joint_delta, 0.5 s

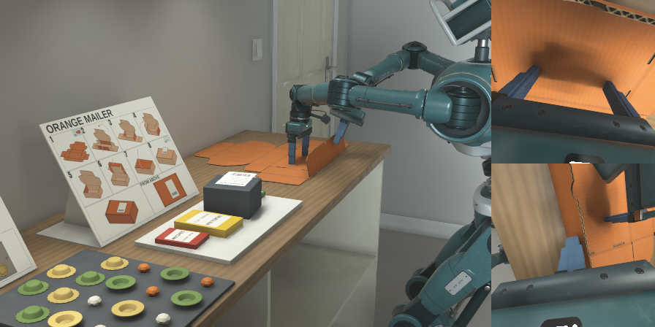R joints 107 40 -110 114 -94 54 -16, 462 -79 62, 28 30 -91, 96 0 29, 0. L joints 94 3 -104 55 -80 80 -129, 565 7 15, 2 0 -100, 0 100 0, 110. Torso joints 358. Base. Camera -134 1888 548, 41 -87 -27, -90 -43 0

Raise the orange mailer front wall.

R451580509458626441322540 L487499496499501494498501 T498 B500500500
